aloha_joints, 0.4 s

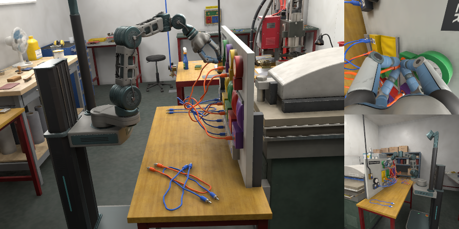R joints 33 -78 3 86 45 47 45, 636 98 1202, 69 1 -73, 52 -71 48, 7, tips 0 -19 154, 8 0 156, 0 8 156, -18 0 154. Torso joints 581. Base. Camera 522 -1462 1522, -8 93 -36, 100 6 -7
[0.574, -1.363, 0.058, 1.501, 0.789, 0.824, 0.777, 0.05, 0.000, -0.019, 0.154, 0.008, 0.000, 0.156, 0.000, 0.008, 0.156, -0.018, 0.000, 0.154, 0.581, 0.000, 0.000, 0.000]

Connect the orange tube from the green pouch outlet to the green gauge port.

[0.576, -1.332, 0.088, 1.476, 0.754, 0.816, 0.784, 0.00, 0.000, 0.007, 0.137, -0.035, 0.000, 0.115, 0.000, -0.035, 0.115, 0.020, 0.000, 0.123, 0.581, 0.000, 0.000, 0.000]
